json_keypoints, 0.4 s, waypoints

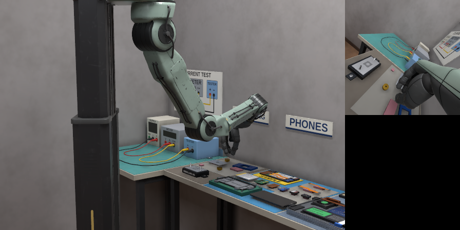R 381 484 89, -4 5 -100, -64 76 7, 10, tips 20 37 149, 31 66 150, 8 65 150, -13 48 80. Base. Camera 185 -1596 578, -3 99 -16, 100 3 -1
{"arm": {"points": [385.5, 478.0, 209.1, 390.1, 472.7, 88.4, 371.0, 495.4, 90.3], "thumb": [19.7, 36.7, 149.1], "index": [30.9, 66.3, 150.3], "middle": [7.8, 64.7, 150.0], "ring": [-13.2, 48.4, 80.0]}, "base": [0.0, 0.0, 0.000]}

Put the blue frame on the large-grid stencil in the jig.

{"arm": {"points": [387.6, 479.3, 207.9, 394.1, 471.7, 87.0, 371.0, 499.0, 89.3], "thumb": [19.8, 37.7, 149.1], "index": [31.0, 77.1, 151.5], "middle": [7.8, 73.9, 150.0], "ring": [-13.2, 48.4, 80.1]}}
